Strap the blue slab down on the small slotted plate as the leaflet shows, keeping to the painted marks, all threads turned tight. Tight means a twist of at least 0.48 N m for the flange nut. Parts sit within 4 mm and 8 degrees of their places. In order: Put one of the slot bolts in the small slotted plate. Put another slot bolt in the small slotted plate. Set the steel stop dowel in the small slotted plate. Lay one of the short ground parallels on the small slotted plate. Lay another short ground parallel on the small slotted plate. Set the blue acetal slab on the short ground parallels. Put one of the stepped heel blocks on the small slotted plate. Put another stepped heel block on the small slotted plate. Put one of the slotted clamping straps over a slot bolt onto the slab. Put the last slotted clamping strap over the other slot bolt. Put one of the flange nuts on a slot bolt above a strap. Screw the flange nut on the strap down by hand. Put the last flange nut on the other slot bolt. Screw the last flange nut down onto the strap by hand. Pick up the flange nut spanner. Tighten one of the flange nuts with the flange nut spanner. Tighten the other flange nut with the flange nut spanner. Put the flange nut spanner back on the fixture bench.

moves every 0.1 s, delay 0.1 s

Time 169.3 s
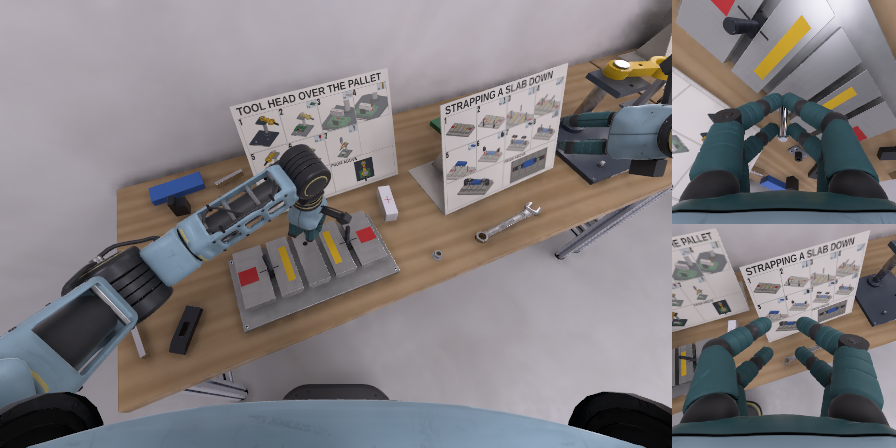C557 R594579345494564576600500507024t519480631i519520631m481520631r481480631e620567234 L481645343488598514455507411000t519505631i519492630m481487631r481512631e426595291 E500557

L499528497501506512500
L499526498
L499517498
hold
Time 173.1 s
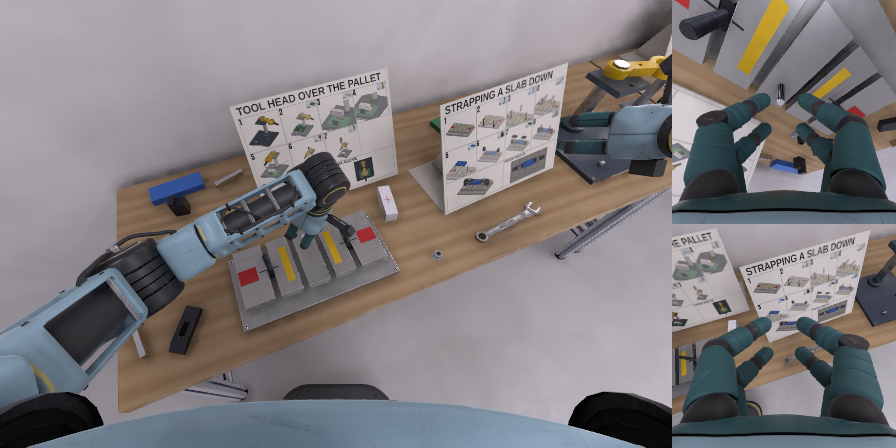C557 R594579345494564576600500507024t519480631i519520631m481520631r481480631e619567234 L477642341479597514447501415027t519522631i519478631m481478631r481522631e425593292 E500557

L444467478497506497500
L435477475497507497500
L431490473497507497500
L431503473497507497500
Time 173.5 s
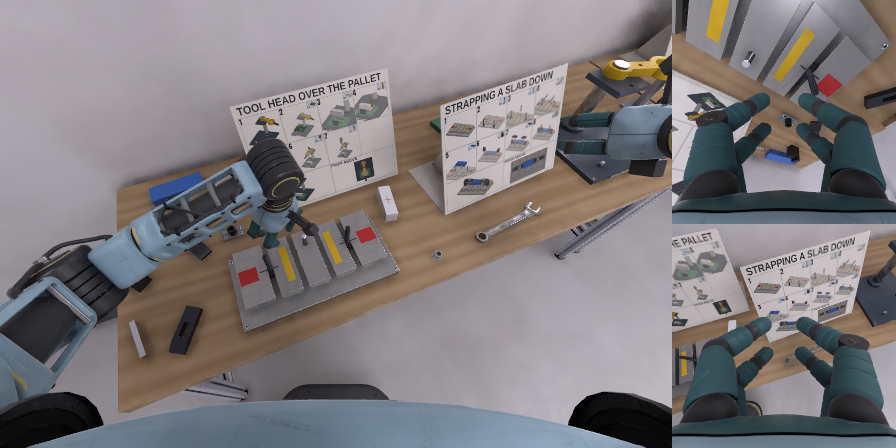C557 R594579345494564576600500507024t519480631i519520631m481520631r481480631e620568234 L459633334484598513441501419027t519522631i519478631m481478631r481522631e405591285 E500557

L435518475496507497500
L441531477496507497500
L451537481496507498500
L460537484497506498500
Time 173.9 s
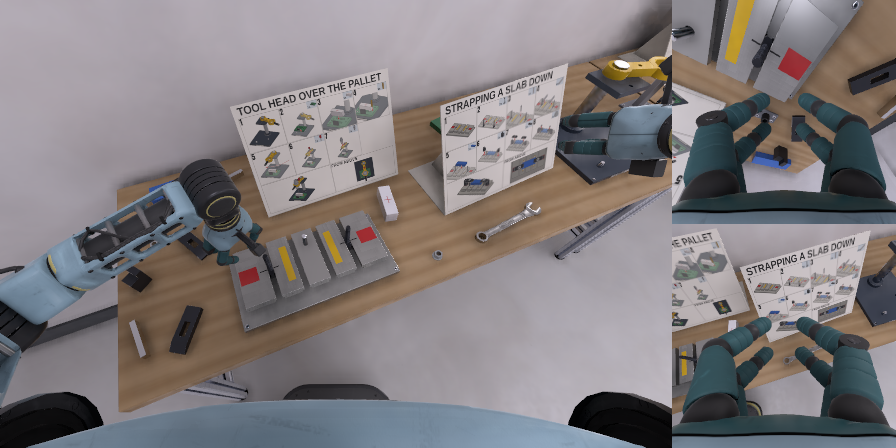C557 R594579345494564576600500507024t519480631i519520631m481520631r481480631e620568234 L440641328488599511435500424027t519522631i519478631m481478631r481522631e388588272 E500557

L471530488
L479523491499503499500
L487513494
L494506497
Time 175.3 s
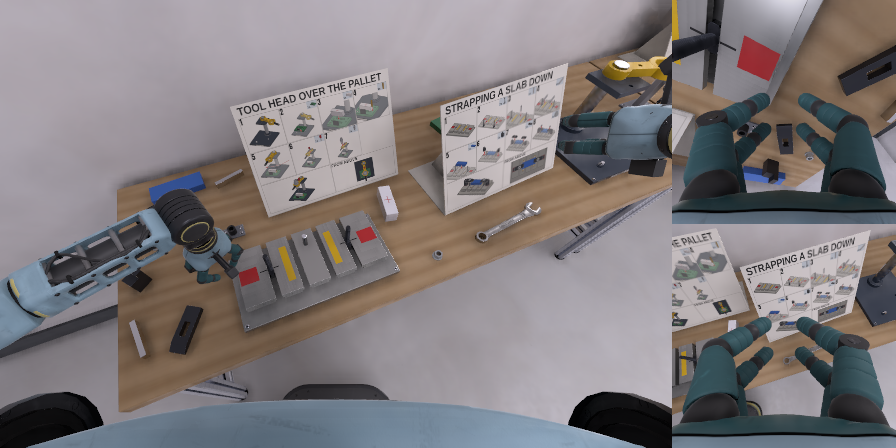C557 R594579345494564576600500507024t519480631i519520631m481520631r481480631e620567234 L432651324490599509432500427027t519522631i519478631m481478631r481522631e383585265 E500557

B484494500
B470489501
B461486501
B463486501
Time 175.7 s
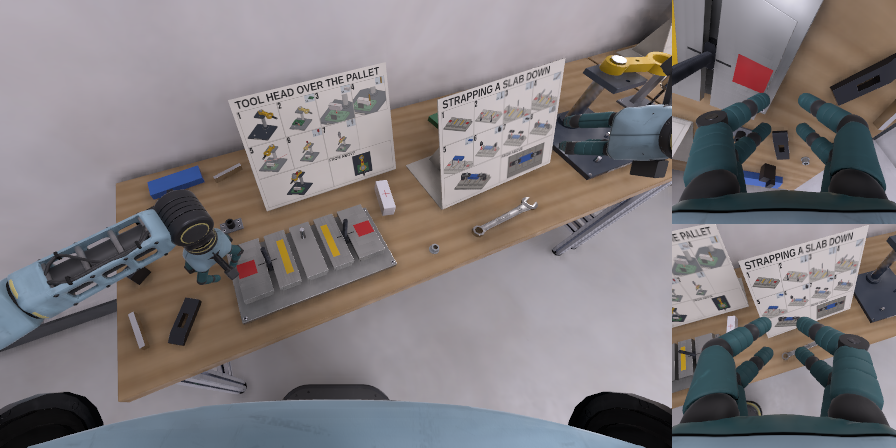C557 R594579344495565576600500507024t519480631i519520631m481520631r481480631e620568232 L432651323490599509432500427027t519522631i519478631m481478631r481522631e384585263 E500557

B475490500
hold
hold
hold
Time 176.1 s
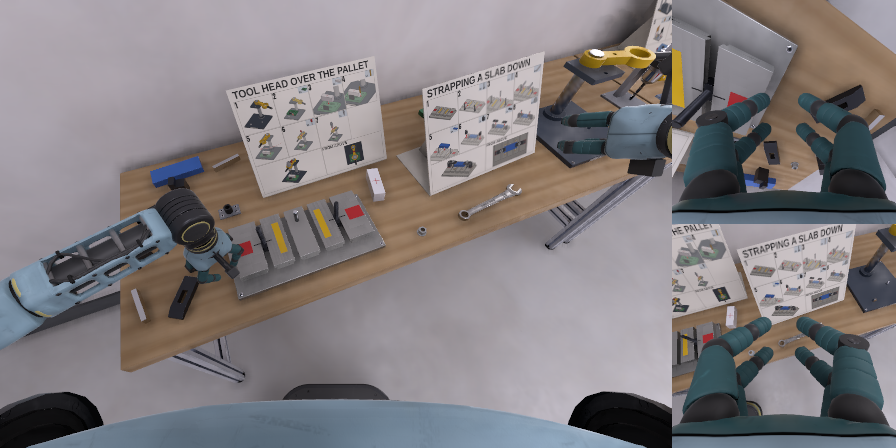C557 R594579346494564577600500507024t519480631i519520631m481520631r481480631e619567236 L431650325490599510432500427027t519522631i519478631m481478631r481522631e383586267 E500557

hold
hold
hold
hold
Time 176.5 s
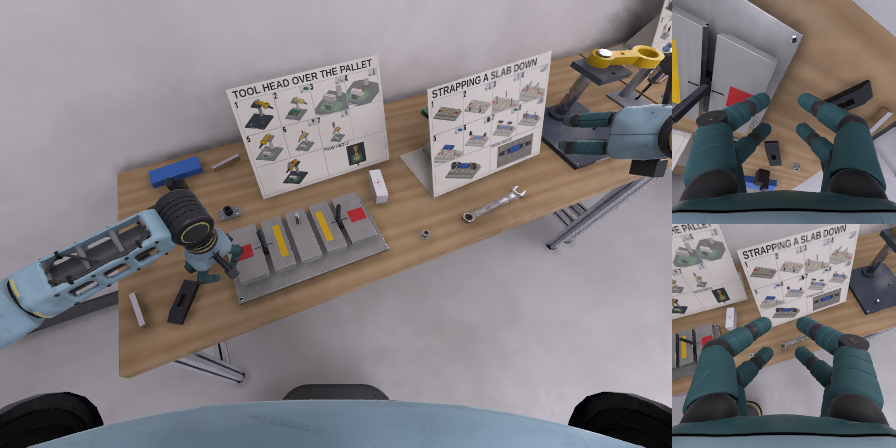C557 R594578345494564577600500507024t519480631i519520631m481520631r481480631e620568234 L432650324490599510432500427027t519522631i519478631m481478631r481522631e383585266 E500557

hold
hold
hold
hold
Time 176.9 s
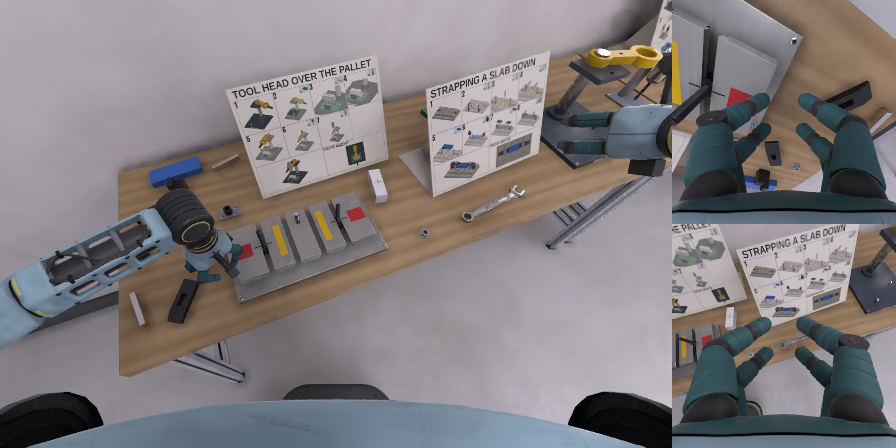C557 R594579345494564576600500507024t519480631i519520631m481520631r481480631e620567234 L432651324490599509432500427027t519522631i519478631m481478631r481522631e384585265 E500557

hold
hold
L493500497500501500500
L486500495499502499500
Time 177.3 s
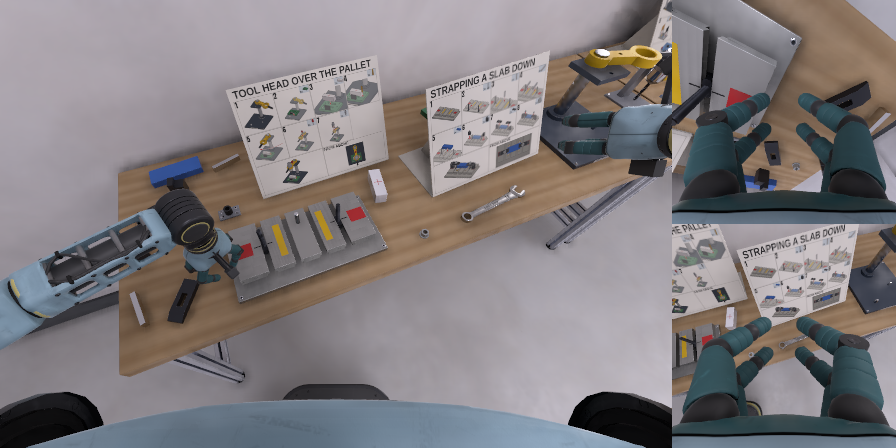C557 R594579345494564576600500507024t519480631i519520631m481520631r481480631e620567234 L431651324490599509431500427027t519522631i519478631m481478631r481522631e383585265 E500557

L473499490498503498500
L463498485498504498500
L450498480497506497500
L441498477497507497500
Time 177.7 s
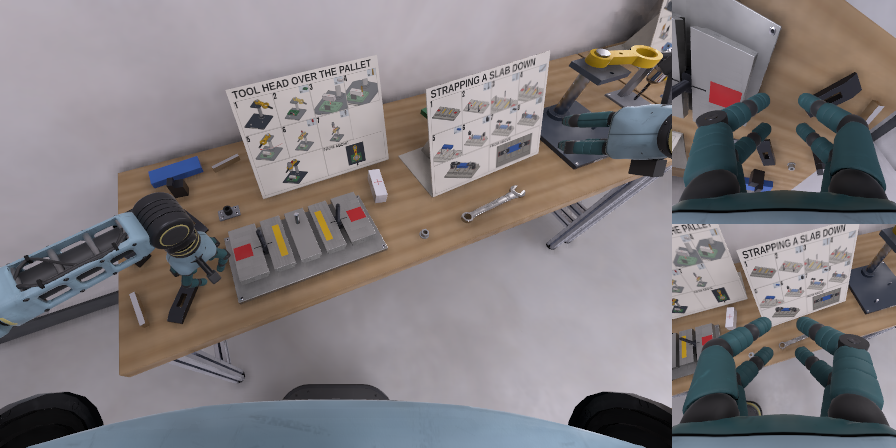C557 R594579345494564576600500507024t519480631i519520631m481520631r481480631e620568234 L421650320492599508428500430027t519522631i519478631m481478631r481522631e377578259 E500557

L435499474496508497500
L432498474496508497500
L432498473496508496500
L434498475496508496500
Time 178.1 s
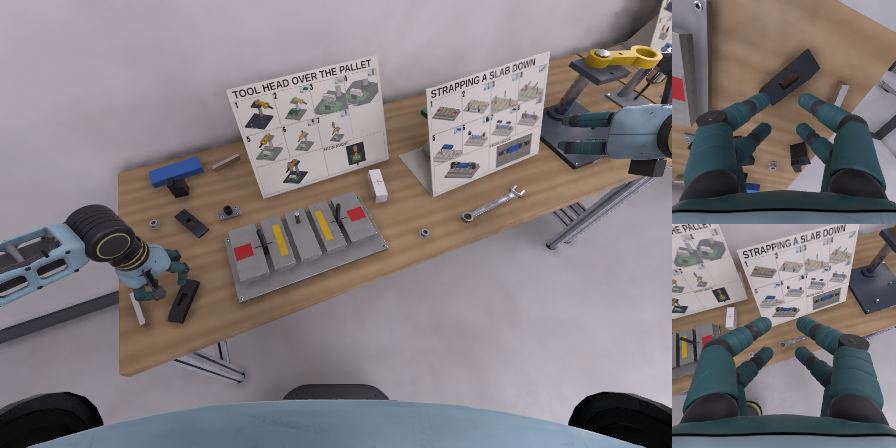C557 R594579345494564576600500507024t519480631i519520631m481520631r481480631e620567234 L400650313497600504422500437027t519522631i519478631m481478631r481522631e369561250 E500557

L442503478497507497500
L452509482497506498500
L469516488
L483518493
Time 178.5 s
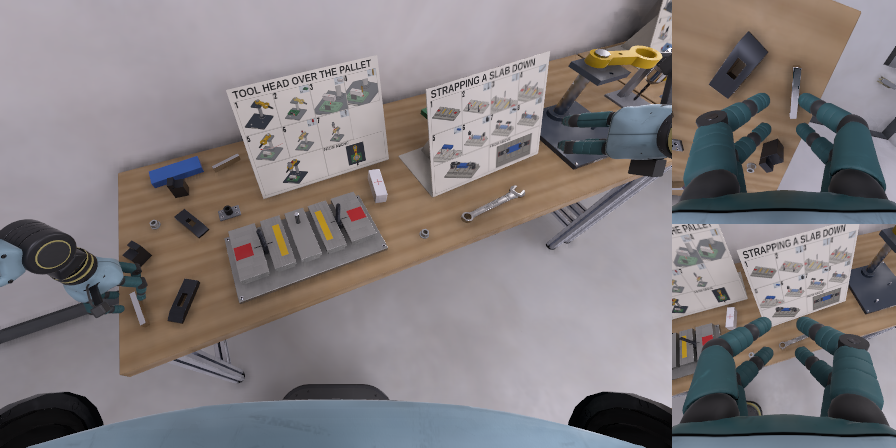C557 R594579345494564576600500507024t519480631i519520631m481520631r481480631e620567234 L383653307500600501418501443027t519522631i519478631m481478631r481522631e368551247 E500557

L494514496
hold
hold
hold
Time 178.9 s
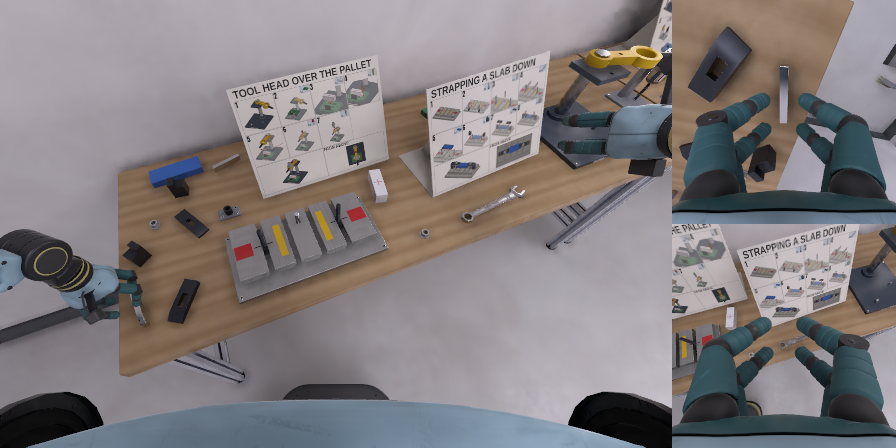C557 R594579345494564576600500507024t519480631i519520631m481520631r481480631e620567234 L381656306500600500418500443027t519522631i519478631m481478631r481522631e368553247 E500557

hold
hold
hold
L501499500
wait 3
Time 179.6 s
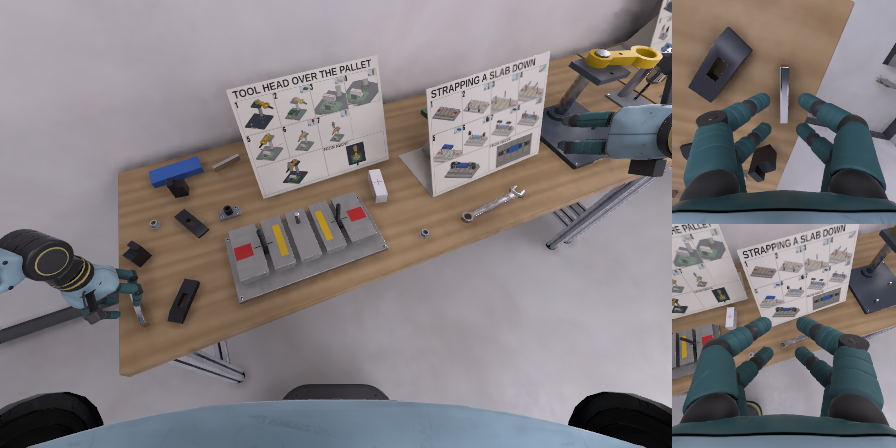C557 R594579345494564576600500507024t519480631i519520631m481520631r481480631e620567234 L382656306500600500418500443027t519522631i519478631m481478631r481522631e368553248 E500557

L499506501
L497512502
L497522503
L496527503500501500500
L497529502
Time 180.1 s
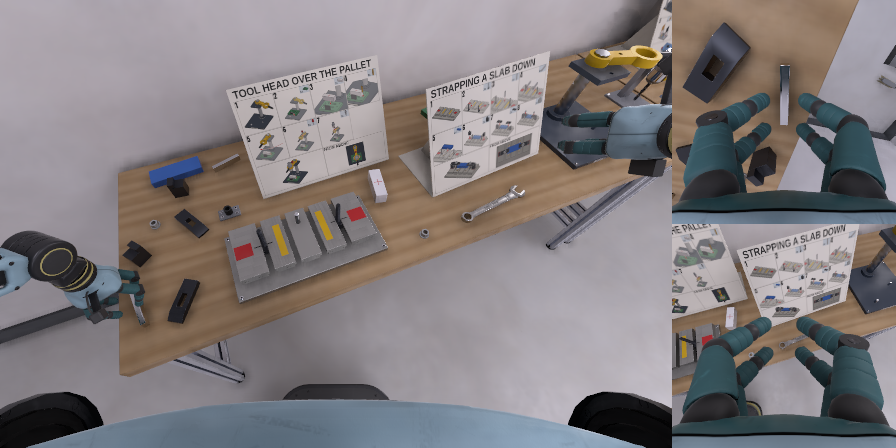C557 R594579345494564576600500507024t519480631i519520631m481520631r481480631e620567234 L381661307500600500418500443027t519522631i519478631m481478631r481522631e369559249 E500557

L498527501
L500522500500500500500
L500517499
L500511499
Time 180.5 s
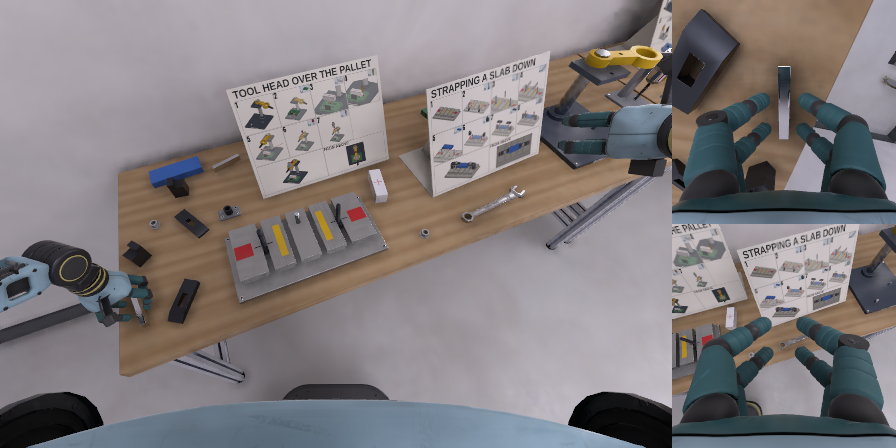C557 R594579345494564576600500507024t519480631i519520631m481520631r481480631e620567234 L381669308501600500417500444027t519522631i519478631m481478631r481522631e370566250 E500557

hold
hold
Lt500495500i500504500m500505500r500495500
hold
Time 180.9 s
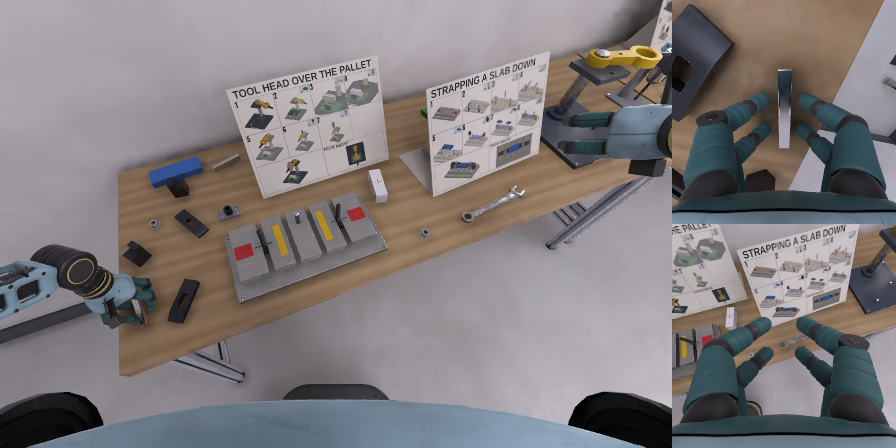C557 R594579345494564576600500507024t519480631i519520631m481520631r481480631e620567234 L380671308500600500417500444027t519522631i519478631m481478631r481522631e371567250 E500557

Lt500495500i500504500r500495500
Lt500495500i500504500m500504500r500495500
Lt500495500i500504500m500504500r500495500
Lt500495500i500504500m500504500r500495500
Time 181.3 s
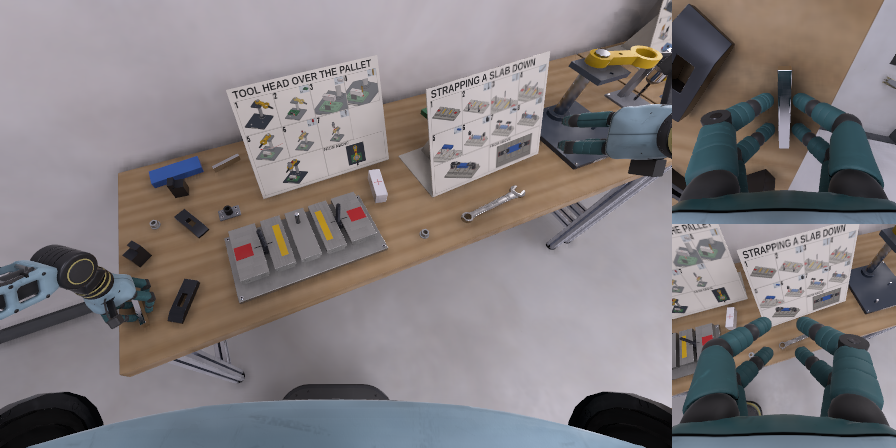C557 R594579345494564576600500507024t519480631i519520631m481520631r481480631e620567234 L380671308500600500417500444015t519515631i519483631m481483631r481515631e371567250 E500557

Lt500495500i500504500m500504500r500495500
Lt500500499i500504500m500504500r500495500
Lt500498499i500501500m500501500r500499500
Lt500489495i500514494m500515494r500485493
Lt500480490i500527484m500528484r500472483
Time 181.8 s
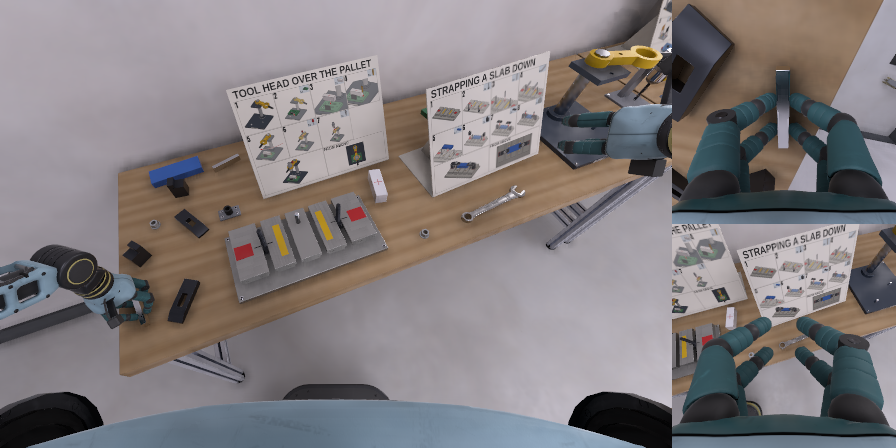C557 R594579345494564576600500507024t519480631i519520631m481520631r481480631e620567234 L380671308500600500417500444009t519512631i519486631m481487631r481512632e370567250 E500557

Lt500475486i500536476m500536476r500464475
hold
Lr500466476
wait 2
L501491499
L501483499
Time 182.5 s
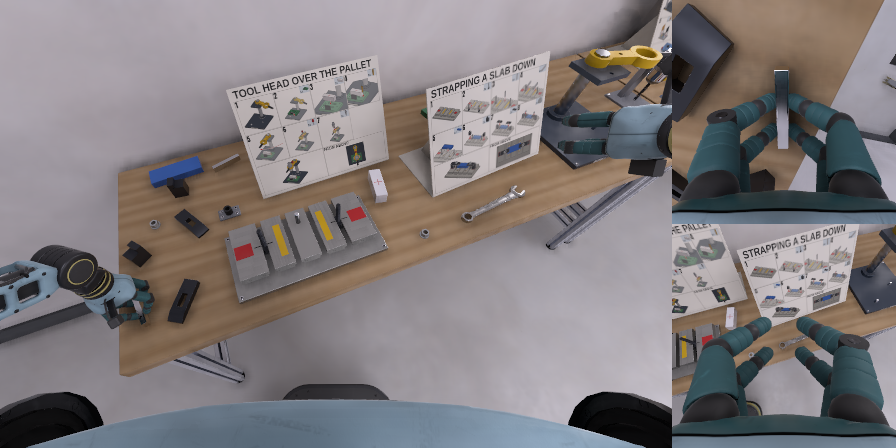C557 R594579345494564576600500507024t519480631i519520631m481520631r481480631e620567234 L380671308500600500417500444005t519509630i519488630m481488631r481510630e371567250 E500557

L504470501
L509461504500501500500
L519454510500502500500
L530450516500504500500
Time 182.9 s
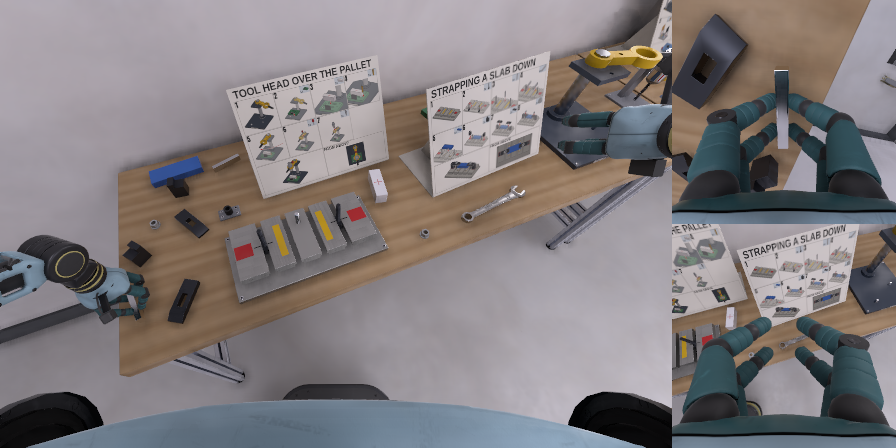C557 R594579345494564576600500507024t519480631i519520631m481520631r481480631e620567234 L383660309500600500417500444005t519509630i519488630m481488631r481510630e369560249 E500557

L541449521500505499500
L548450525500505499500
L554455528500505500500
L558461531500506500500
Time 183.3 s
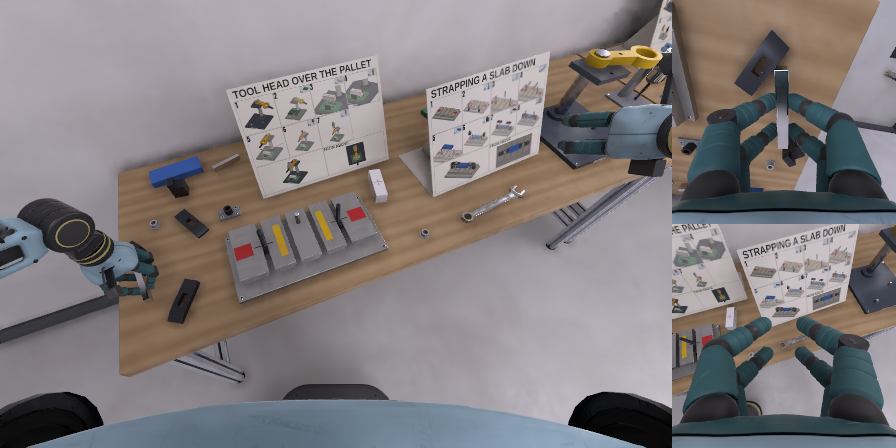C557 R594579345494564576600500507024t519480631i519520631m481520631r481480631e620567234 L397645316500600500414500449005t519509630i519488630m481488631r481510630e369560251 E500557

L562470533500506500500e517541534
L565478534500506499500
L567487535500506499500
L568493535500506500500
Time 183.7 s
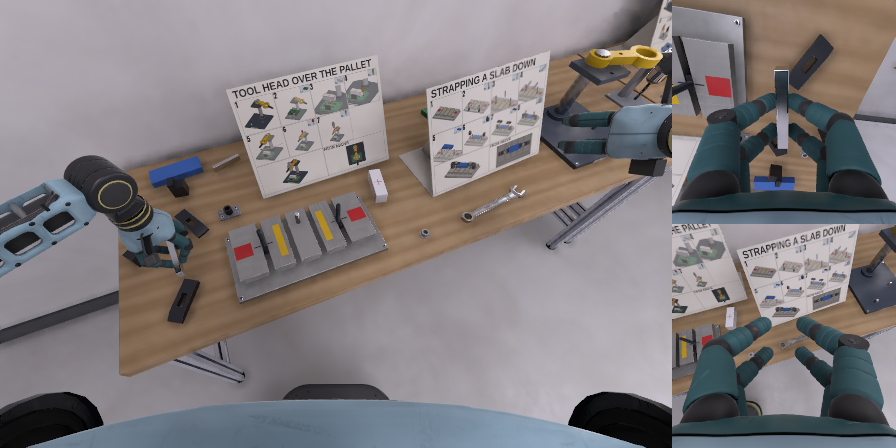C557 R594579345495564576600500507024t519480631i519520631m481520631r481480631e620567234 L418636327501600499411500455005t519509630i519488630m481488631r481510630e376574263 E500557

L568496536501506500500
L569498535501506500500t500478487i500535476m500535475
L569498535501506500500
L567499534501505500500
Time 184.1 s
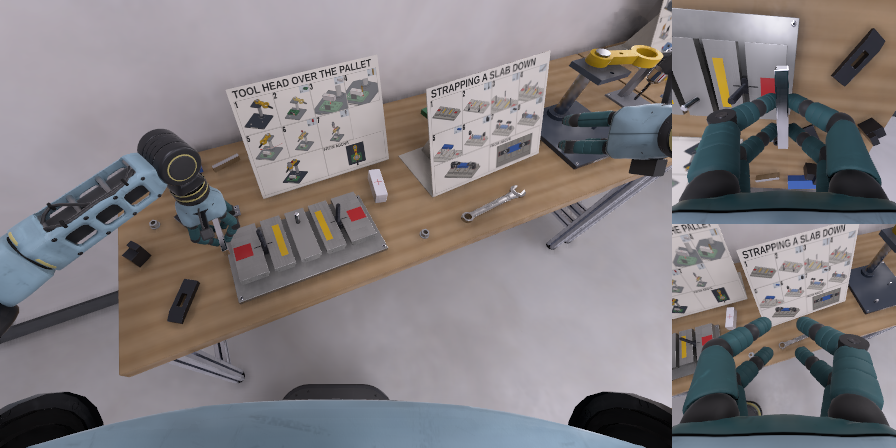C557 R594579345495564576600500507024t519480631i519520631m481520631r481480631e620567234 L440636338500600499408500461005t519509630i519488630m481488630r481510630e391584279 E500557

L561504532501505500500
L552512527501504499500
L536524518501503499500
L521535510
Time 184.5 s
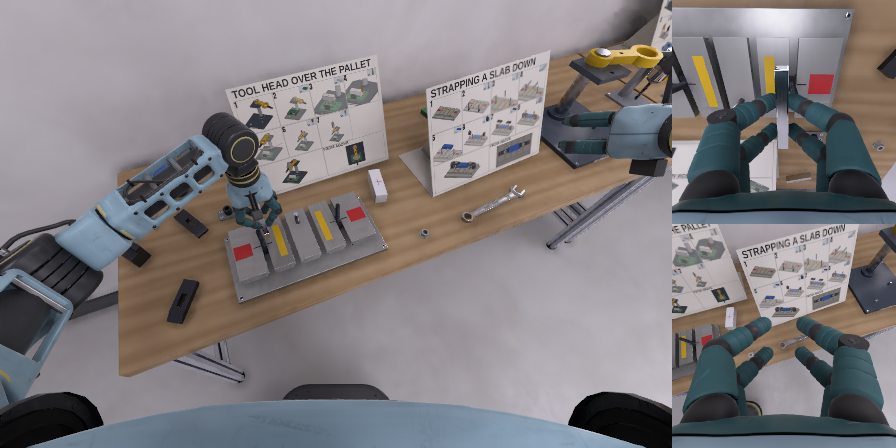C557 R594579345494564576600500507024t519480631i519520631m481520631r481480631e620567234 L458639348500600499406500465005t519509630i519488630m481488630r481510630e407587290 E500557

L508543503
L502545500
L499540499
L498532498
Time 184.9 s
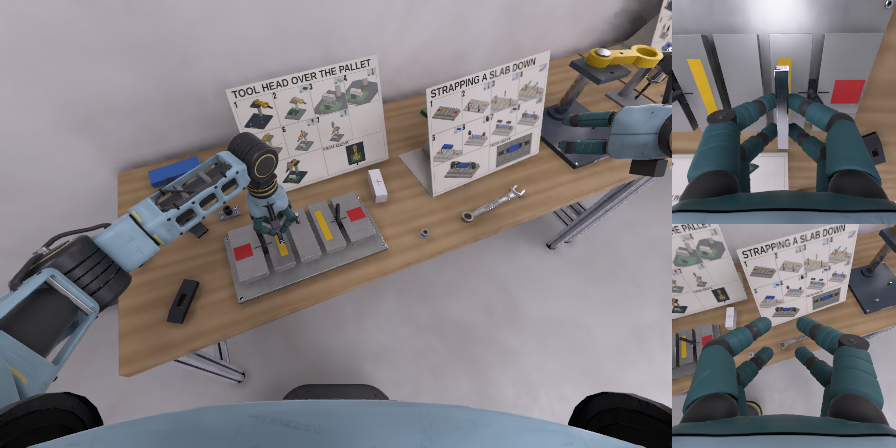C557 R594579345494564576600500507024t519480631i519520631m481520631r481480631e620568234 L461652349500600499406500466005t519509630i519488630m481488630r481510630e413591290 E500557

L498520498
hold
hold
hold
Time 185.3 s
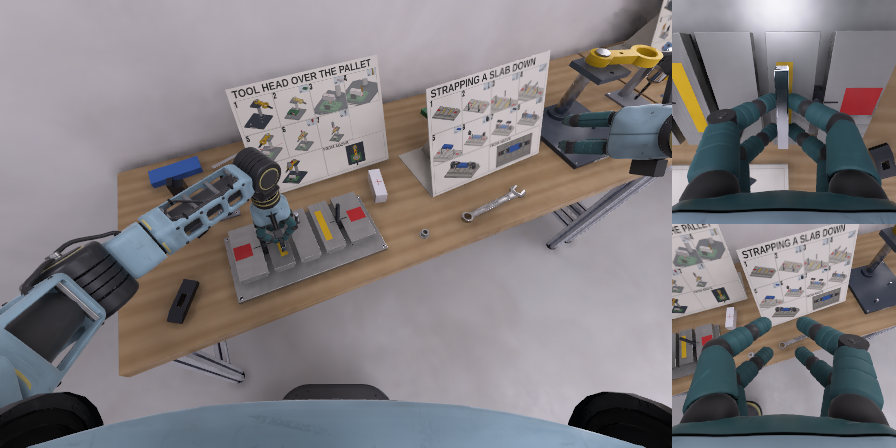C557 R594579345494564576600500507024t519480631i519520631m481520631r481480631e620568234 L460658349501600500406500466005t519509630i519488630m481488630r481510630e413592289 E500557

hold
Lt500478488
hold
hold
L498499499
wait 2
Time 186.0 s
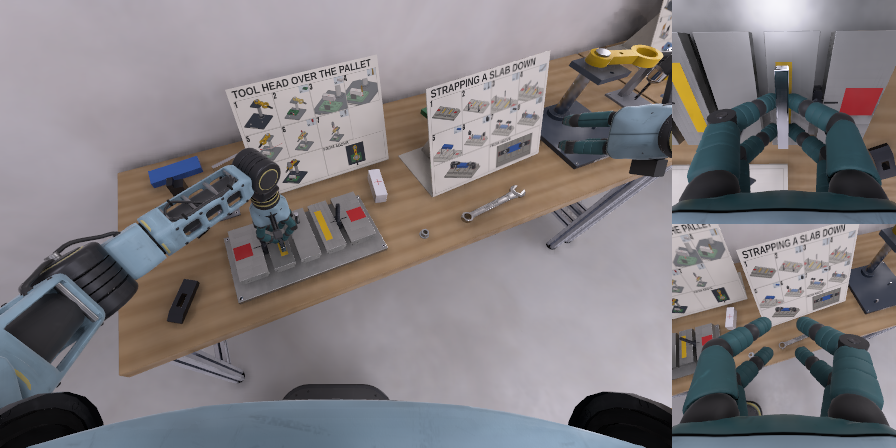C557 R594579345494564576600500507024t519480631i519520631m481520631r481480631e620568234 L460658349501600500406501466005t519509630i519488630m481488630r481510630e413592289 E500557

hold
L499502498
L498506498
L499508498501500500500
L499508499
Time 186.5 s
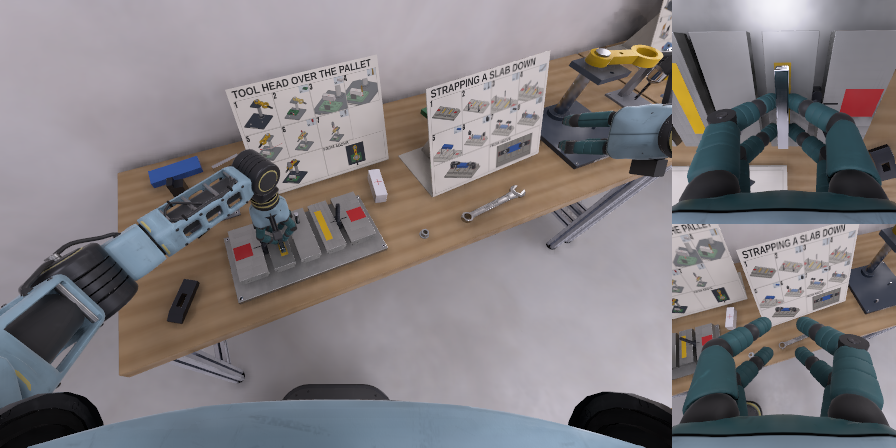C557 R594579345494564576600500507024t519480631i519520631m481520631r481480631e620568234 L460659349501600500406501466005t519509630i519488630m481488630r481510630e413593288 E500557

L499507499
L499507499t500484492i500528483m500528483r500473483
Lt500494498i500510496m500510496r500490496
Lt500501500i500499500m500499500r500501500
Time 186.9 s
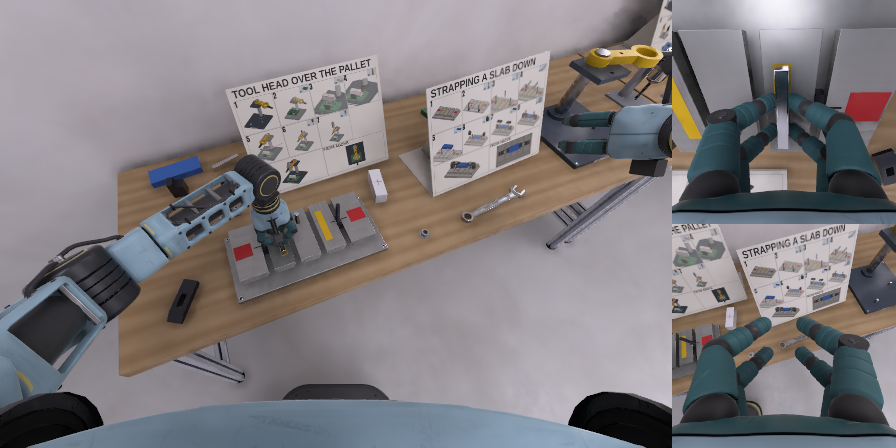C557 R594579345494564576600500507024t519480631i519520631m481520631r481480631e620568234 L460662349501600500406501466006t519510630i519487630m481488631r481510631e414593288 E500557

Lt500503500i500497500m500497500r500503500
Lt500505500i500495500m500495500r500505500
Lt500507500i500494500m500495500r500507500
L499500499i500496500r500505500
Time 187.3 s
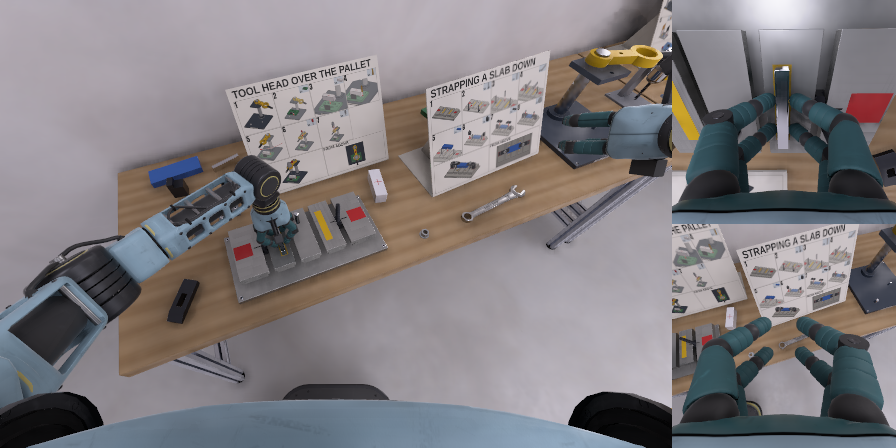C557 R594579345494564576600500507024t519480631i519520631m481520631r481480631e620567234 L460662349501600500406501466017t519515630i519482631m481483631r481515631e414593288 E500557

Li500499500m500498500
hold
hold
L499492499
L499483499
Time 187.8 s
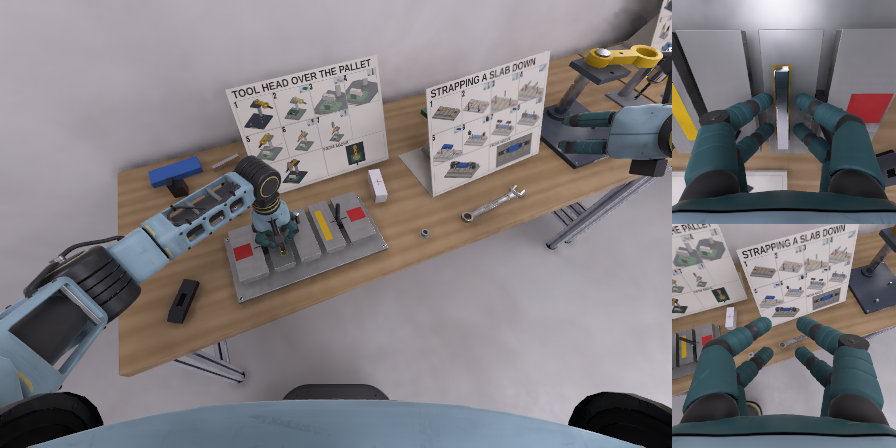C557 R594579345494564576600500507024t519480631i519520631m481520631r481480631e620567234 L460662349501600500406501466021t519518630i519481631m481481631r481518631e414593288 E500557

L499469499
L499459499
L499452499
L497449499499499500500t500504500i500497500m500497500r500504500e490484508
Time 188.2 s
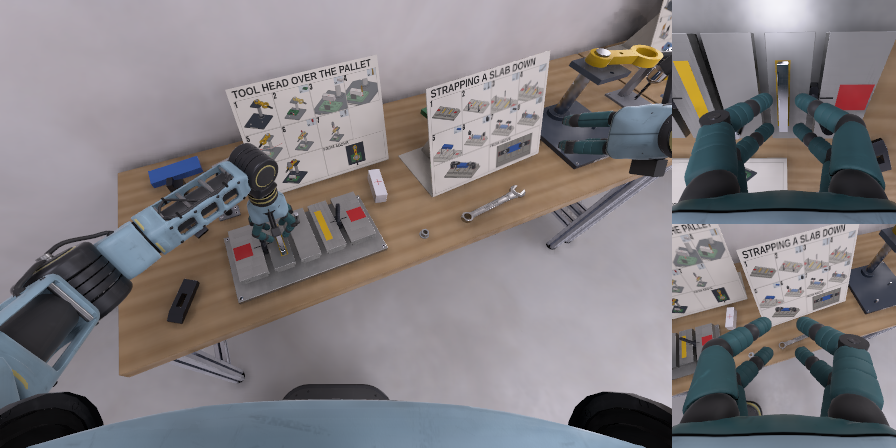C557 R594579345494564576600500507024t519480631i519520631m481520631r481480631e620568234 L460650349501600501406501466021t519518630i519481631m481481631r481518631e411591289 E500557

L492452498498494499500
L484457497496488498500
L473471495493479496500
L464485494492472494500
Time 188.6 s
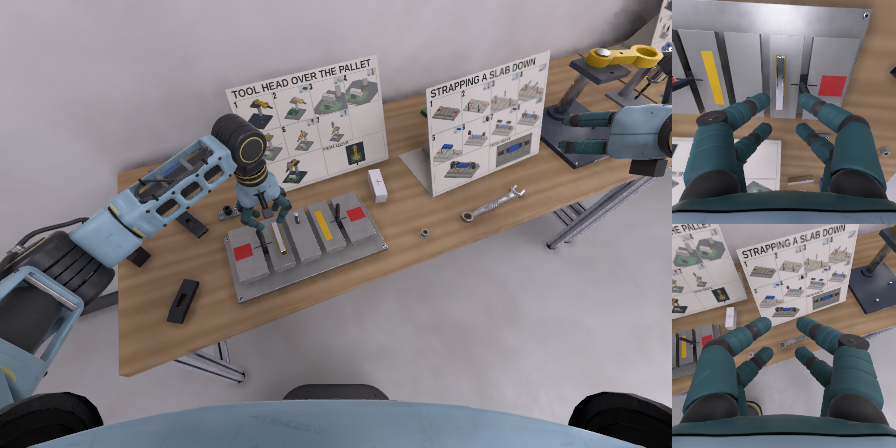C557 R594579345494564576600500507024t519480631i519520631m481520631r481480631e620568234 L456636348503600498410502456028t519522631i519478631m481478631r481522631e406587290 E500557

L459496493490467492500
L457500493491466492500
L456501493491465491500
L456501493492465491500
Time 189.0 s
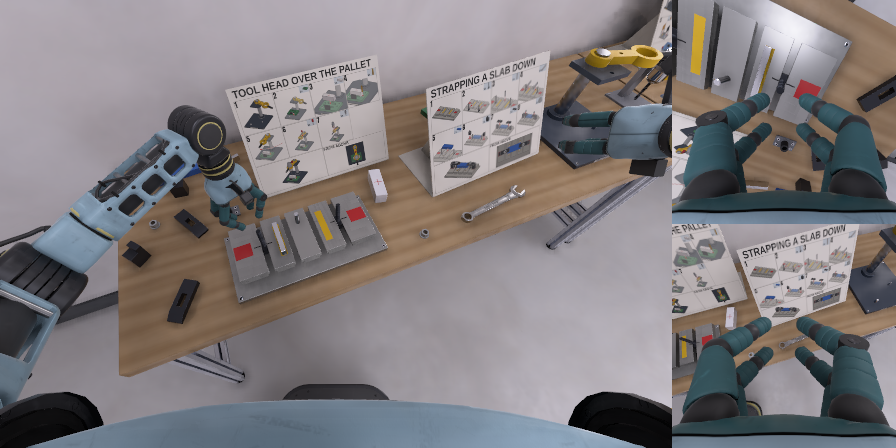C557 R594579345494564576600500507024t519480631i519520631m481520631r481480631e620568234 L443635346514599491433503426028t519522631i519478631m481478631r481522631e399587284 E500557

L456501492493465490500
L456501492494465489500
L456501492496465488500
L456501492497465488500
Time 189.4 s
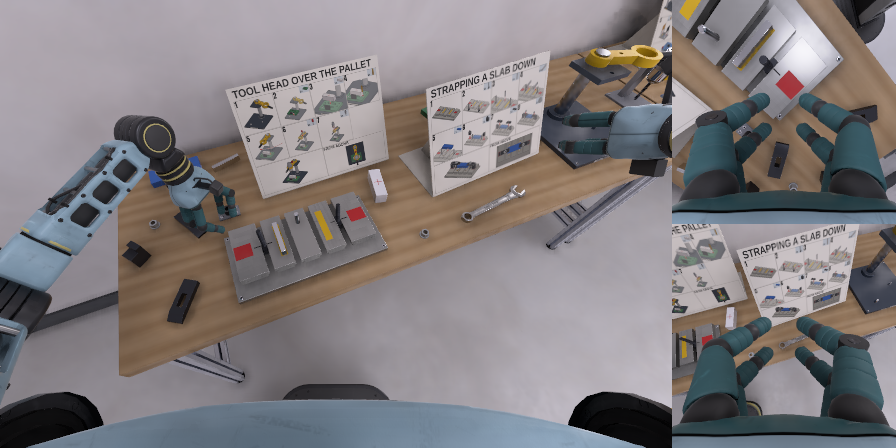C557 R594579345494564576600500507024t519480631i519520631m481520631r481480631e620568234 L429636344529595492468502405028t519522631i519478631m481478631r481522631e390587275 E500557

L457501492498465488500
L457501491499465488500
L457501491500465488500
L457501491502465488500e477487459
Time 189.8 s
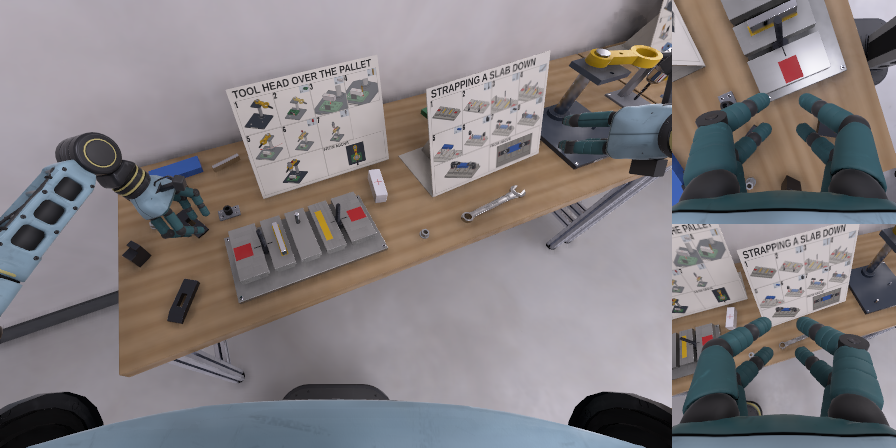C557 R594579345494564576600500507024t519480631i519520631m481520631r481480631e620567234 L416636343543590505507502400028t519522631i519478631m481478631r481522631e383585264 E500557

L457501491503465488500
L458502491504465489500
L458502490505465489500
L459502490506465490500
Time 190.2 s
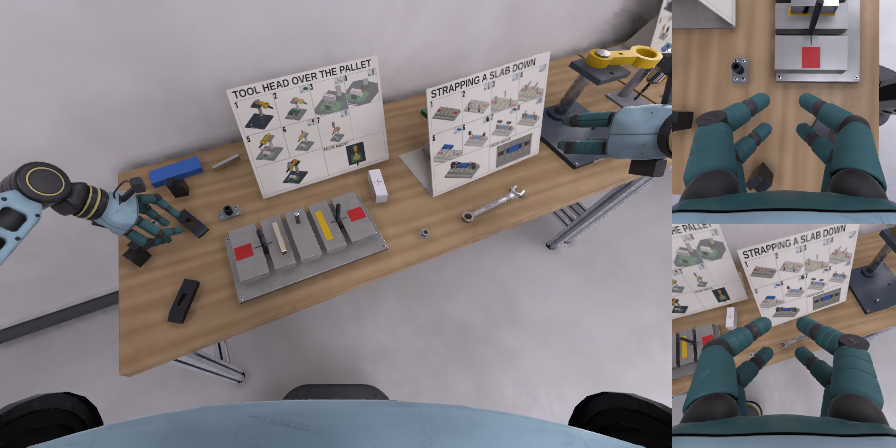C557 R594579345494564576600500507024t519480631i519520631m481520631r481480631e620568234 L402637341548583527546502411028t519522631i519478631m481478631r481522631e376581250 E500557

L459501491508465490500
L460501491509465491500
L460502491509465492500
L460502490509465493500
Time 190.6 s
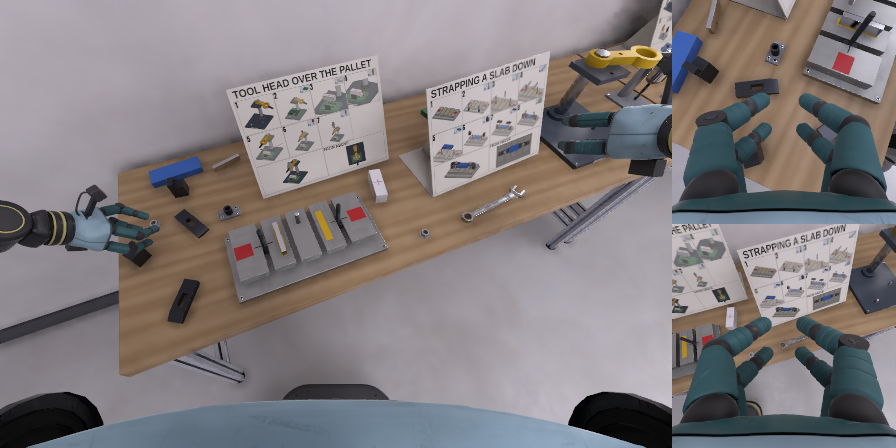C557 R594579345494564576600500507024t519480631i519520631m481520631r481480631e620567234 L389637339542575552577502436028t519522631i519478631m481478631r481522631e375579236 E500557

L463502490509468494500
L467502491509471495500
L475502493507478496500
L482502495505484497500
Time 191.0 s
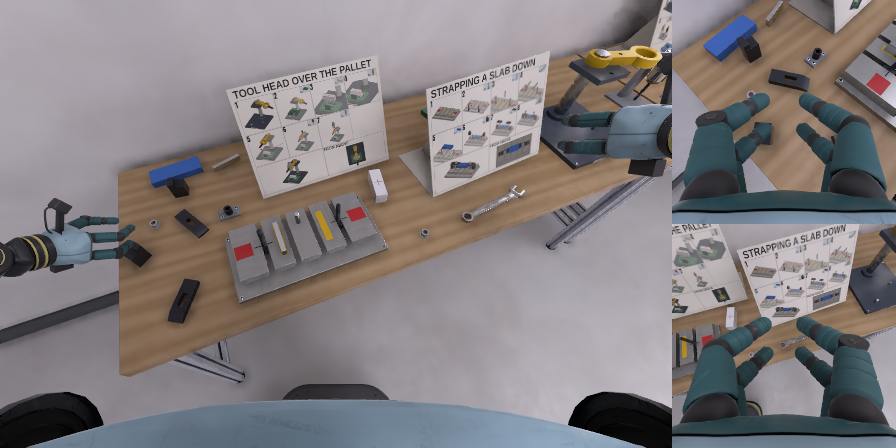C557 R594579346494564576600500507024t519480631i519520631m481520631r481480631e620567235 L377637337526567570593501464028t519522631i519478631m481478631r481522631e378583226 E500557

L489501497503490499500
hold
hold
hold
